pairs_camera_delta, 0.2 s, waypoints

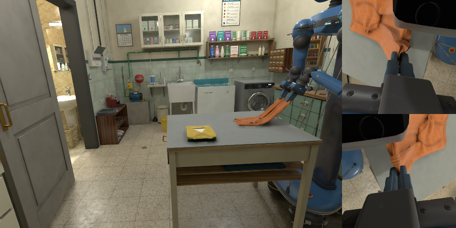R 849 -122 1402, -42 90 13, -91 -41 -6, 6. L 843 -95 1308, -40 82 40, 91 41 6, 7. Base. Camera 1298, -5 -96 -27

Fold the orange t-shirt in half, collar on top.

R: position x=-1 y=-20 z=-6 rotation rx=+0.0 ry=+0.0 rz=+0.1 grip=-2 | L: position x=-1 y=-19 z=-5 rotation rx=+0.0 ry=+0.0 rz=+0.1 grip=-3 | base forward=+0 left=+0 turn_left=+0.0
